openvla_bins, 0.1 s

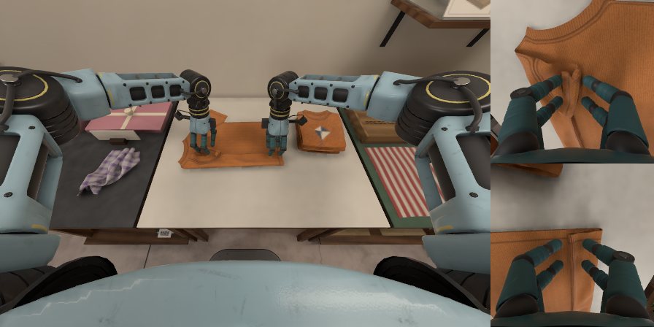R 107 -55 604, 1 70 71, 4 71 -70, 28, tips 18 -22 131, 19 22 131, -19 22 131, -19 -22 131. L -149 -65 612, -5 68 73, 24 -70 67, 28, tips 18 22 131, 19 -22 131, -19 -22 131, -19 22 131. Base. Head 0 57. Camera 513, 0 -54 -84

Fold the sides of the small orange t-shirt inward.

128 126 127 132 128 128 64 128 128 128 128 128 128 128 128 128 128 128 128 128 129 129 131 130 127 65 128 128 128 128 128 128 128 128 128 128 128 128 128 128 128 128 128
